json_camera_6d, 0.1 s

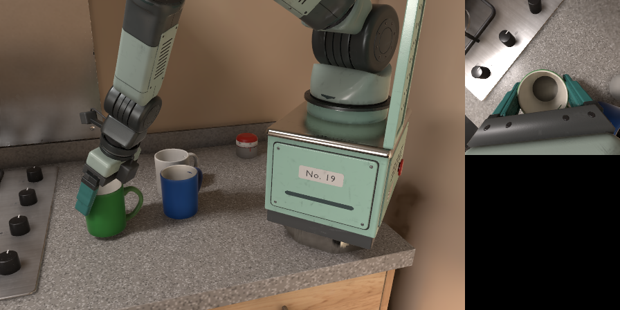R -261 81 813, -42 74 52, 41 -36 84, 80. Camera 1389, 1 -92 -40
{"arm": {"position": [-0.261, 0.081, 0.813], "rotation": [-0.810, -0.567, 0.151, 0.407, -0.358, 0.840], "gripper": 0.080}}

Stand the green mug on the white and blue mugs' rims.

{"arm": {"position": [-0.257, 0.046, 0.802], "rotation": [-0.803, -0.572, 0.164, 0.423, -0.355, 0.833], "gripper": 0.066}}
